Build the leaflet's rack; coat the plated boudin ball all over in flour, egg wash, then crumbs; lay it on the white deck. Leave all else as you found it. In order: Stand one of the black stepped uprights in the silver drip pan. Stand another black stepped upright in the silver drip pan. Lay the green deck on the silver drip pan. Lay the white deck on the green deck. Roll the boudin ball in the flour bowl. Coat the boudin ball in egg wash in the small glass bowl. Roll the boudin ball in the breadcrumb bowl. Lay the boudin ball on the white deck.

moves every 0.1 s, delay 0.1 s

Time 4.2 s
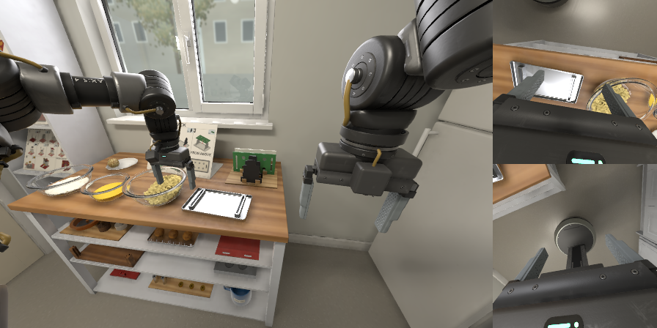C527 R538553306500600500597500476110e580471253 L440577369500600500403500524110e401502320 E514527

hold
R500499500 L500499500
R500496500e500497500 L500496500e500497500
R500493500e500493500 L500493500e500493500
R500489500e500488500 L500489500e500489500
R500486499e500485500 L500486499e500486500
R500482499e500482500 L500482499e500482500
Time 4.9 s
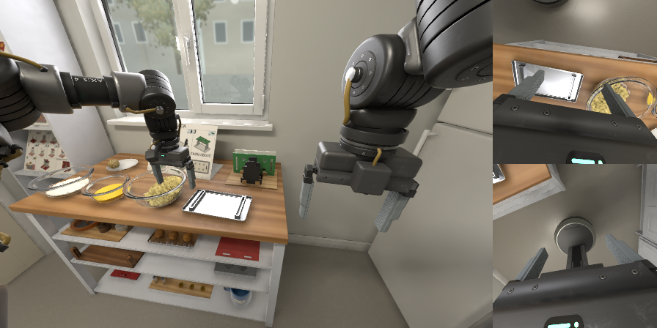C527 R538553307500600500597500476110e580470252 L440577369500600500403500524110e401501320 E514527

R500479500e500480500 L500479500e500480500
R500476500e500478499 L500476500e501477500
R500473500e499477498 L500473500e501476499
R500474500e499477498 L500474499e501476499
R500476500e499477499 L501475500e501477499
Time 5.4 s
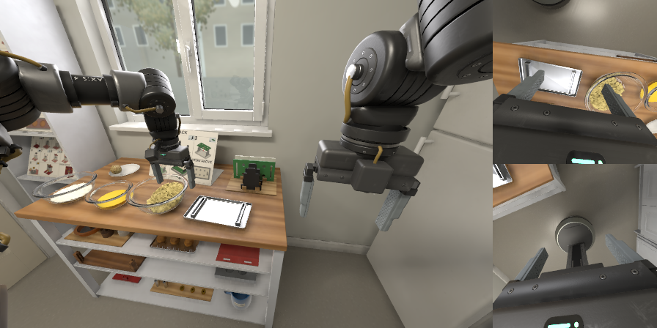C527 R538551307500600500597500476110e580470252 L440576369500600500403500524110e402500320 E514527

R500479499e500478500 L500478500e500478500
R500479500e501478500 L500479500e500478500
R500478500e501478500 L500479500e500478500
R500477500e500478500 L500477500e500478500
R501478500e500478500 L500478500e500478500
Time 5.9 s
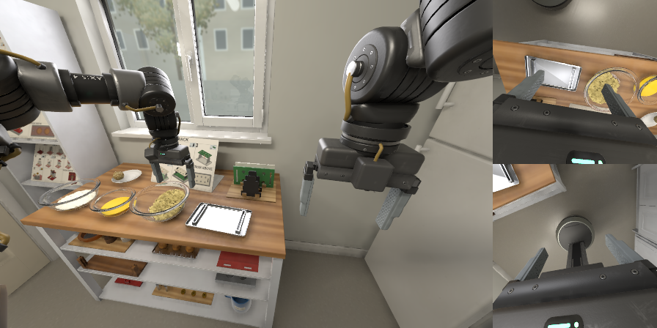C527 R538551306500600500597500476110e580470252 L440575369500600500403500524110e402500320 E514527

R501478500e500478500 L500478500e500478500
R500479500e500478500 L500479500e500478500
R500479500e500478501 L500479500e500479500
R500478499e500478500 L500477500e500478500
R500478499e500478500 L500477499e500478500
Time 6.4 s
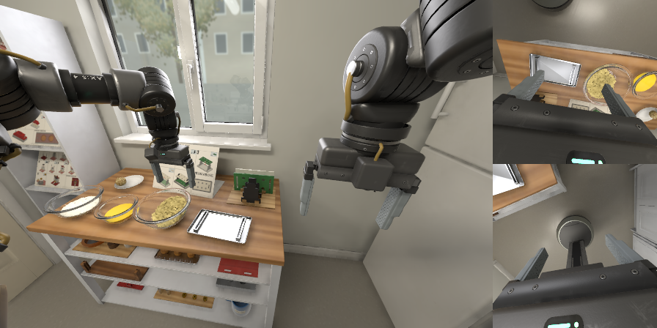C527 R538551307500600500597500476110e580470252 L440576369500600500403500524110e402500320 E514527

R500478500e500478500 L501478499e500478500
R500478500e500478501 L501479500e500478500
R500477500e500477500 L500477500e500477500
R500477500e500477500 L500477500e500478500
R500478500e500478500 L500478500e500478500
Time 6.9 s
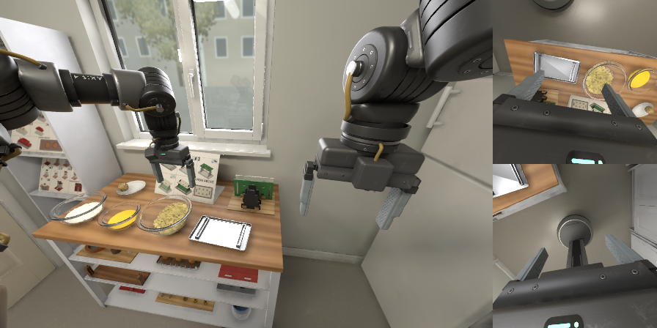C527 R538551307500600500597500476110e580471252 L440576369500600500403500524110e402501320 E514527

R500479499e500479500 L500479500e500479500
R500479500e500479500 L500479500e500479500
R500479500e500479500 L500479500e499479500
R500478500e500478500 L500478500e500478500
R500478499e500478500 L500478499e500478500
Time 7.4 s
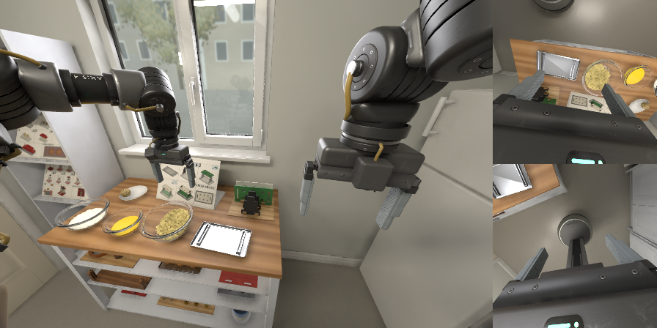C527 R538551307500600500597500476110e580470252 L440576369500600500403500524110e402500320 E514527

R500477500e500478500 L500477499e500478500
R501479500e500478500 L500478500e500479500
R500478500e500478500 L500478500e500478500
R500478500e500478500 L500478500e500478500
R500478500e500478500 L500478500e500478500
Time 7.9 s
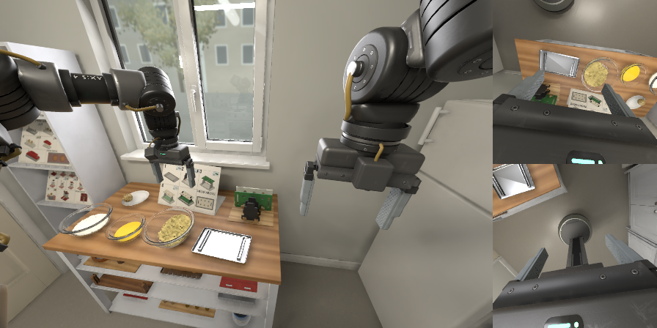C527 R538551307500600500597500476110e580471252 L440575369500600500403500524110e402501320 E514527

R500479499e500478500 L500478500e500478500
R500478499e500478500 L500478500e500478500
R500477500e500478500 L500478500e500478500
R500478500e500478500 L500478500e500478500
R500479500e501478501 L500478499e500478500
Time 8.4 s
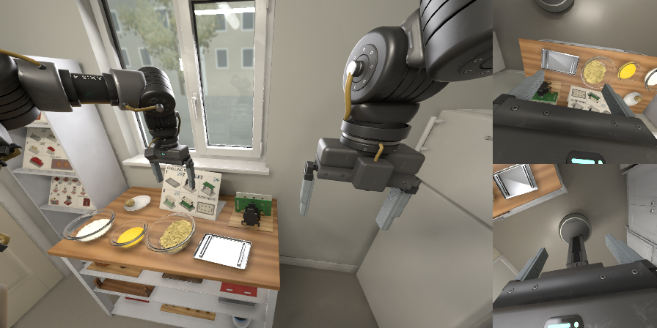C527 R538551307500600500597500476110e580470252 L440575369500600500403500524110e402500320 E514527

R500477500e500477500 L500477499e500477500
R500477500e500477500 L500477500e500477500
R500479499e501478501 L500479500e500479501
R501483499e502479503 L501482500e499480502
R501486500e502482503 L501487500e498484502
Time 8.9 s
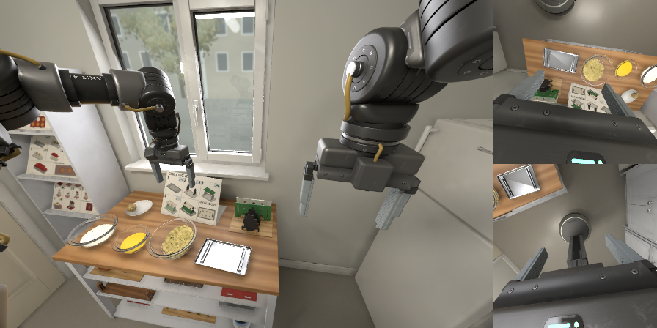C527 R538552306500600500597500476110e580470252 L440576369500600500403500524110e402500320 E514527

R500490501e500488501 L500491500e499488501
R500494501e499493500 L500494500e500493500
R500497500e500498499
hold
hold
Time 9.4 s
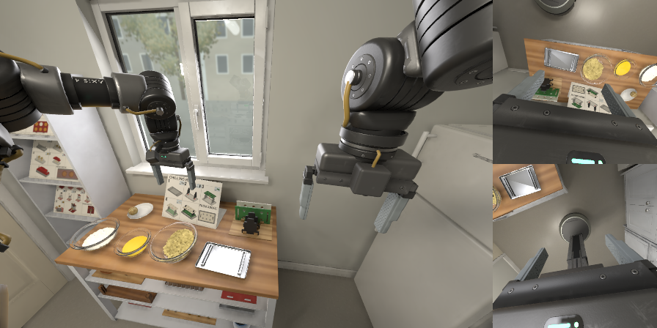C527 R538553307500600500597500476110e580471253 L440577369500600500403500524110e401502320 E514527

hold
hold
E503503
E521519
E548543
E570564
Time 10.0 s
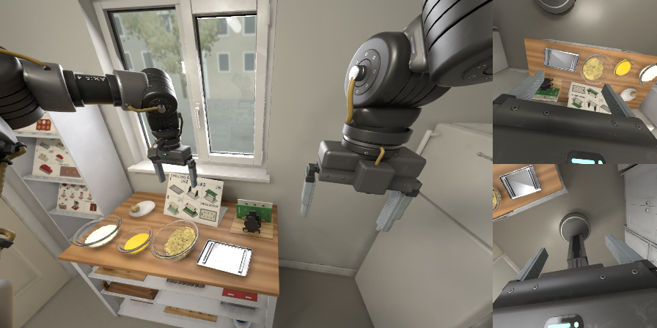C528 R539553306500600500596500473110e581471251 L443577370500600500404500527110e403501323 E515528

E575568
E557552
hold
hold
hold
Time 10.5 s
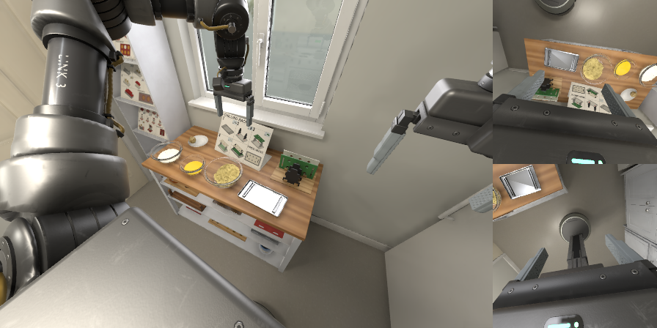C545 R560548291500600500583500444110e582466226 L490572383500600500417500556110e437496350 E534545

hold
hold
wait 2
B504500505
B515500517
B528501532
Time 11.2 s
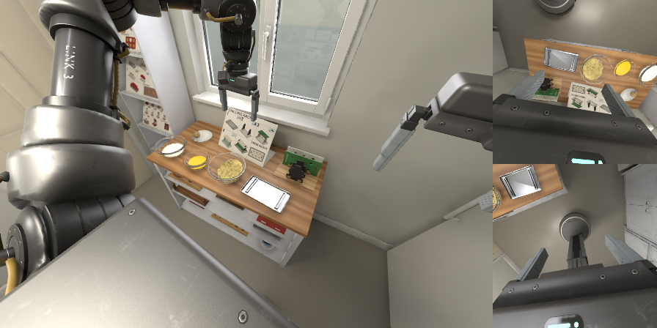C546 R561547290500600500582500443110e583466228 L492571383500600500418500557110e438496353 E534546

R501502507 L500503506 B540502545
B550502556
B556503562
B559504567
L497498499 B560504568
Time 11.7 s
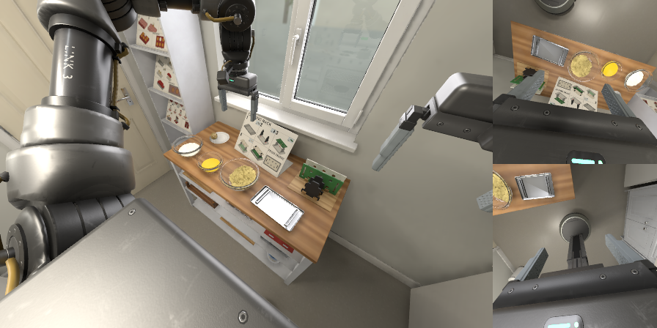C546 R561548291500600500582500443110e581466225 L491572383500600500418500557110e437496351 E534546

B557503563
B551503557
B541502547
L500499497 B531501534
B518501518
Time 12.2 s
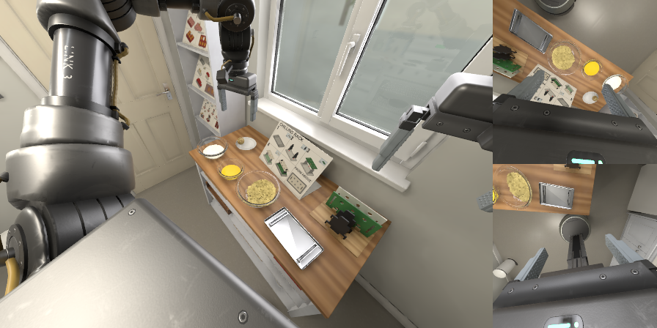C546 R561548290500600499582500443110e582466226 L491572383500600499418500557110e437496350 E534546

R499498493 L500497494 B506500505
B500500493
B499500483
B499500473
R503501502 L504501502 B499500464
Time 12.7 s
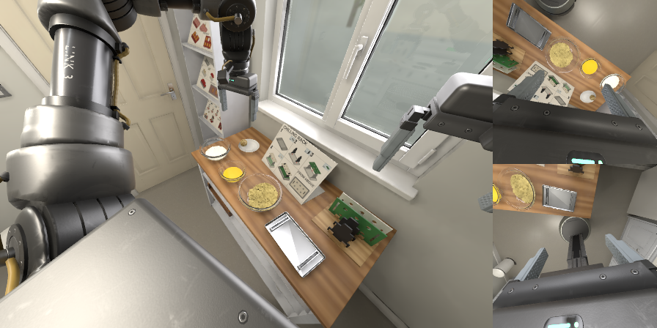C546 R561547290500600500582500443110e583466226 L492571383500600500418500557110e439496352 E534546

L504502504 B500500456
B500500448
B500500441
L501498496 B500500435
R501499496 B500500430
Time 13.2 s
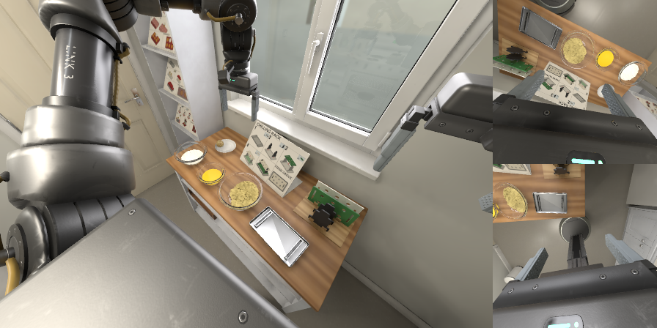C546 R561548290500600500582500443110e582466222 L492572383500600500418500557110e442496352 E534546

B500500425
B500500422
L501501501 B500500420
B500500419
B500500419
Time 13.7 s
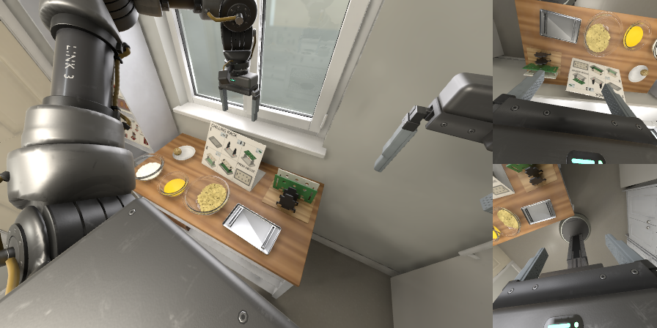C546 R561548290500600500582500443110e582466224 L492572383500600500418500557110e439496351 E534546

B500500421
B500500422
B500500426
B500500430
B500500436
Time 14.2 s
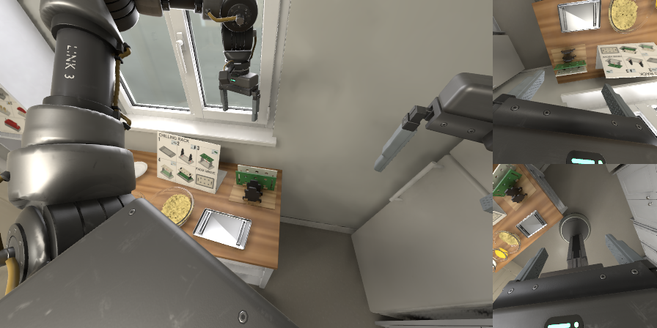C546 R561548290500600500582500443110e582466222 L492572383500600500418500557110e442496353 E534546

B500500442
L499499499 B500500452
B500500460
L497500500 B500500467
R498500501 B500500476
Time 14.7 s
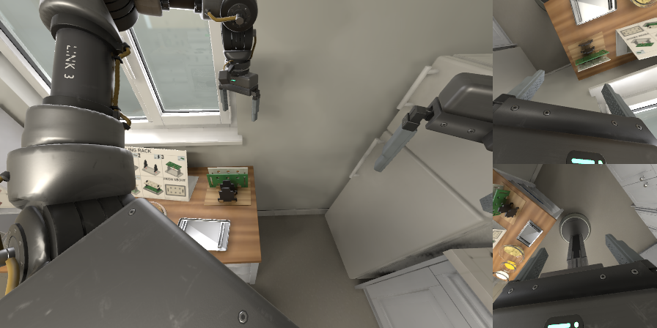C546 R561548290500600500582500443110e582466225 L492572383500600500418500557110e439496351 E534546

R498500501 B500500486
R498500501 L498500501
hold
hold
hold
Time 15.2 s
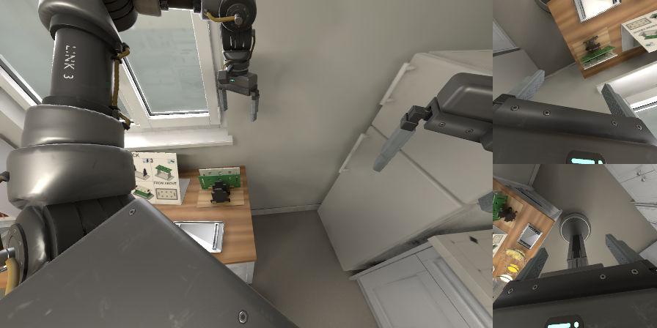C546 R561548290500600500582500443110e582466225 L492572383500600500418500557110e438496351 E534546

hold
hold
L502510493500503498500
L502522485500507495500
L503535478500511492500
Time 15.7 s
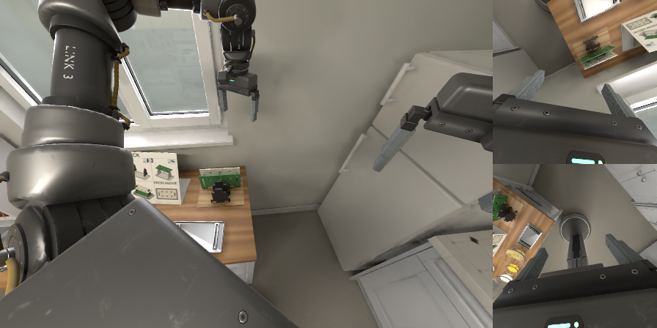C546 R561548290500600500582500443110e582466225 L492573382501600500419501558110e437497352 E534546

L503543473499513489484
L502550471500515489500
L500552473501516490469e470543515
L497552478503516491500e474541512
L493555483505517493481e476541510
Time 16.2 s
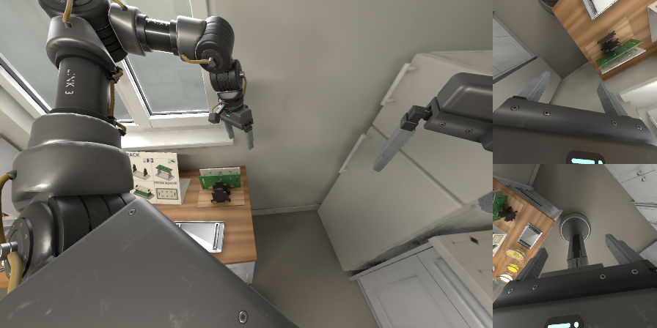C546 R561548290500600500582500443110e583466225 L493595370516599499435512575083e423513358 E534546

L487556488507517495500e478545509
L483556493509517496484
L480554500508516496500
L478554505507515497484e472543498
L476552509505512497500e472543494
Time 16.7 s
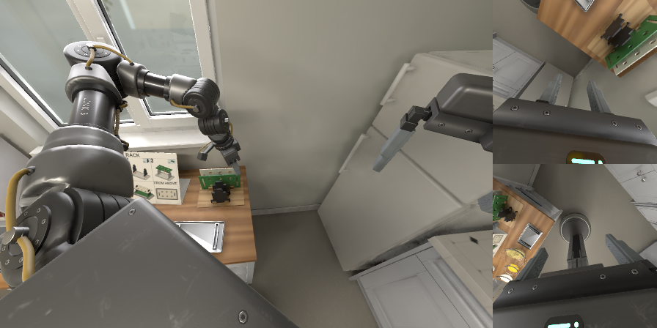C546 R561548290500600500582500443110e582466225 L487623365525597504461507592049e412534362 E534546

L474551512504511498495e474535492
L473549515503510498500e475532490
L473548517503509498500e477531490
L472548519502508497500
L472547519502508497500
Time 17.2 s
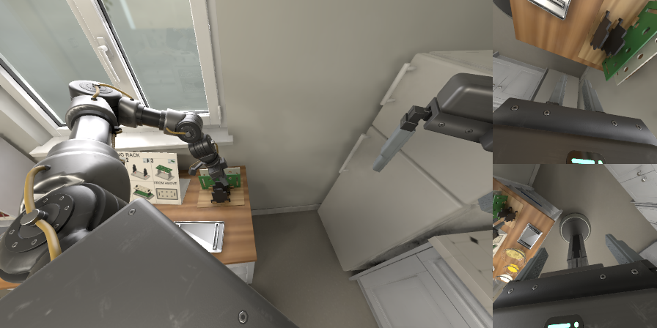C546 R561547290500600500582500443110e582466225 L474648371530595505480502598030e400553359 E534546

L473545519501508498500
L477540517501507498500
L483531513501505499500
L488522509501504499500
L494510504
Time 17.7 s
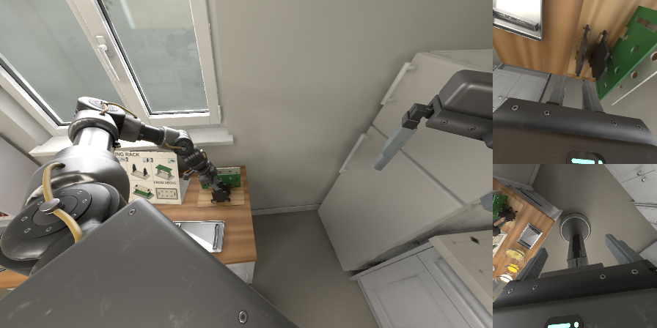C546 R561547290500600500582500443110e582466224 L462669380534594502492501600030e397562357 E534546

L497503501
hold
hold
hold
hold
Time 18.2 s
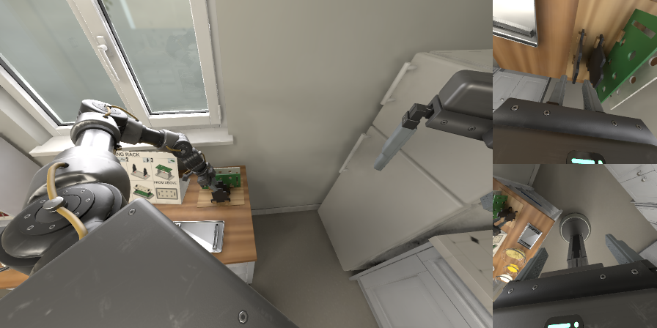C546 R561547290500600500582500443110e582466224 L460672381534594502494500600030e397563357 E534546

hold
L501499500
hold
L501500500
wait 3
L503509500
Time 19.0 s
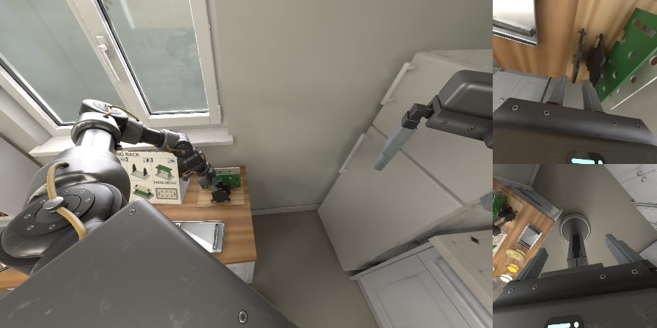C546 R561547290500600500582500443110e582466224 L460672381534594502494500600030e397563357 E534546

L506519500
L508525501
L509524501
L508521501
L506517500
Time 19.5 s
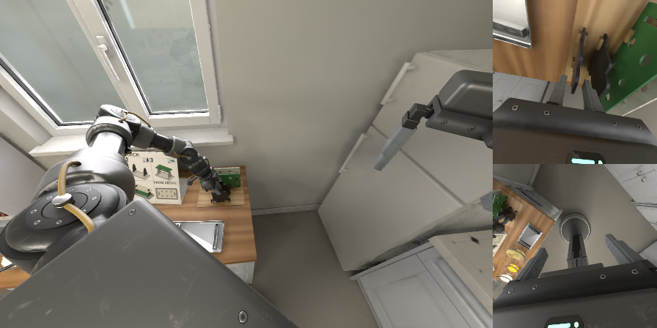C546 R561547290500600500582500443110e582466224 L464682381534594502494500600030e404569359 E534546

L504510499
hold
L500500500
L500500500500500500470
hold
L500500500
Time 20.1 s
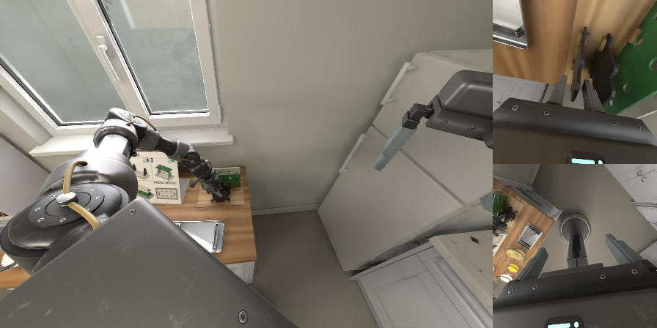C546 R561547290500600500582500443110e582466225 L465685381534594502494500600030e406571360 E534546

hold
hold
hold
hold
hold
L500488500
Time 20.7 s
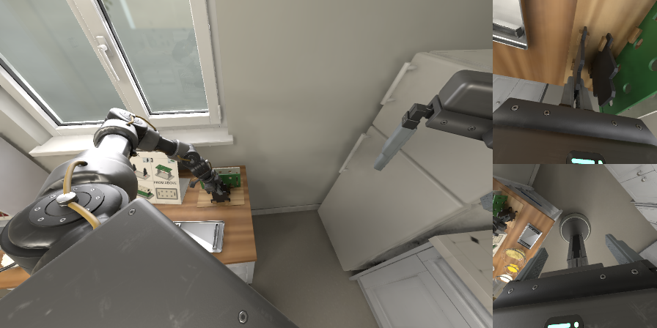C546 R561547290500600500582500443110e582466225 L465685381534594502494500600005e406571360 E534546

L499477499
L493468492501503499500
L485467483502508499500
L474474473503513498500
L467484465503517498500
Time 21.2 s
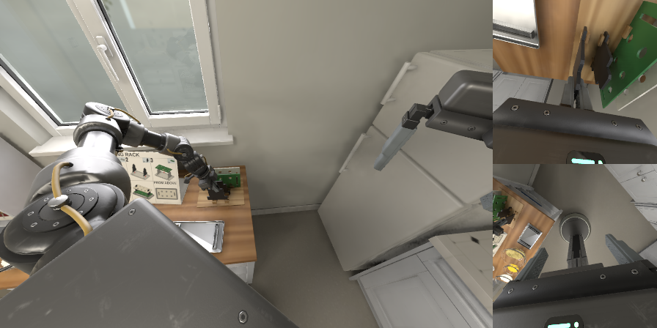C546 R561547290500600500582500443110e582466224 L461673377535594502501498600005e397565357 E534546

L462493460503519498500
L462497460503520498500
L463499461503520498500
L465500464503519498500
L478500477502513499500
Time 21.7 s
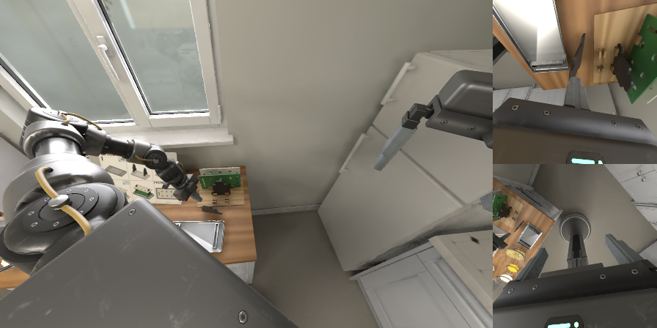C546 R561547290500600500582500443110e582466224 L442670358538592495533492594000e379561342 E534546

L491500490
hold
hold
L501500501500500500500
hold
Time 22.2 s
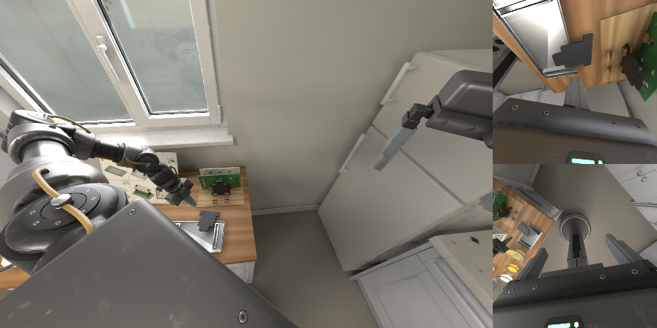C546 R561547290500600500582500443110e582466224 L438670354538592493541490591000e374560337 E534546

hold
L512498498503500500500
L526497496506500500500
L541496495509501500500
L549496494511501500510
